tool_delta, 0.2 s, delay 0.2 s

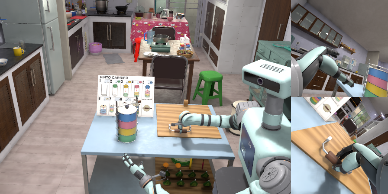R 254 944 1477, 0 99 14, 3 -14 99, 19, tips 13 24 104, 20 55 105, 6 56 106. L -35 840 1046, -20 0 98, 81 56 17, 81, tips 13 10 103, 18 -89 104, 3 -90 105. Base. Camera 988, 1 43 90, 100 -3 0

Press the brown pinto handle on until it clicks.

R499507449499500500485t501513496i499492498m499493497 L500500500 B500500500
